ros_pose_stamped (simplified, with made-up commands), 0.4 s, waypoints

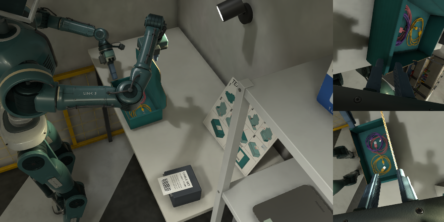R 528 -44 1126, 0 25 -97, 100 -4 -1, 30. L 412 159 902, 1 -71 -71, 0 -71 71, 20. Base. Camera 124 -1141 2072, 27 62 -73, 92 -40 0
right_pose: {position: {x: 0.5281, y: -0.0436, z: 1.1262}, orientation: {x: -0.715, y: -0.688, z: -0.086, w: 0.092}}
right_gripper: {position: 0.0303}
left_pose: {position: {x: 0.4119, y: 0.1586, z: 0.9017}, orientation: {x: 0.924, y: 0.004, z: 0.003, w: 0.383}}
left_gripper: {position: 0.0200}
base: {forward: 0.0000, left: 0.0000, turn_left: 0.000}

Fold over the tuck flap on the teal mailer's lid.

right_pose: {position: {x: 0.5370, y: -0.0431, z: 1.1282}, orientation: {x: -0.699, y: -0.704, z: -0.090, w: 0.092}}
left_pose: {position: {x: 0.4114, y: 0.1594, z: 0.9014}, orientation: {x: 0.925, y: 0.004, z: 0.003, w: 0.381}}
base: {forward: -0.0002, left: -0.0002, turn_left: -0.001}
